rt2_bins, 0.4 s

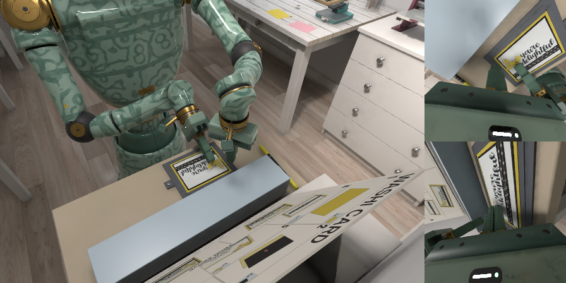R 520 36 25, 85 0 -52, -52 1 -85, 1. L 573 72 57, 1 0 -100, -84 -54 -1, 0. Base. Camera 945 -219 616, -58 36 -73, 53 85 0

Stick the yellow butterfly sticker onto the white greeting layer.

0 128 127 128 128 128 128 254 121 117 103 128 128 128 255 128 128 128
